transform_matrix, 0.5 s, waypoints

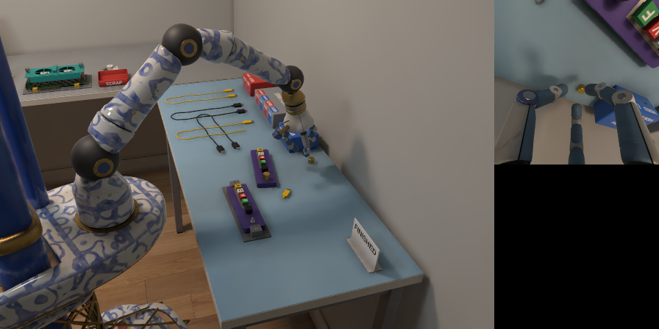R 655 -136 80, 26 -6 -96, 48 87 8, 32, tips 0 -24 146, 20 12 146, -21 12 146. Base. Camera -258 -909 806, 55 63 -55, 76 -66 1
matrix: -0.837 0.480 0.264 0.655 0.482 0.874 -0.059 -0.136 -0.259 0.078 -0.963 0.080; gripper: 0.032; thumb: 0.000 -0.024 0.146; index: 0.020 0.012 0.146; middle: -0.021 0.012 0.146
base: 0.000 0.000 0.000

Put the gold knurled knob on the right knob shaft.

matrix: -0.863 0.500 0.076 0.706 0.501 0.865 -0.012 -0.123 -0.072 0.027 -0.997 0.055; gripper: 0.031; middle: -0.020 0.012 0.146
